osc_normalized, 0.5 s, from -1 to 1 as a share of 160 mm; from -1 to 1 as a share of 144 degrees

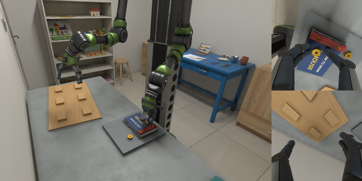R 579 -174 223, 19 5 -98, -47 88 -5, 122, tips 0 -70 146, 12 69 147, -12 69 147. L 391 276 62, 0 0 -100, 99 11 0, 38, tips 0 28 145, 12 -27 146, -12 -27 147. Base. Camera 957 701 611, -65 -60 -46, -69 73 2

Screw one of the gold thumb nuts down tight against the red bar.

[0.000, 0.000, 0.000, 0.000, 0.000, 0.000, -0.93, 0.000, 0.000, 0.000, 0.000, 0.000, 0.000, 0.000, 0.000, 0.000, 0.012, -0.048, -0.032, 0.001, 0.001, -0.076, 0.40, 0.000, 0.000, 0.000, 0.000, 0.000, 0.000, 0.000, 0.000, 0.000, 0.000, 0.000, 0.000]
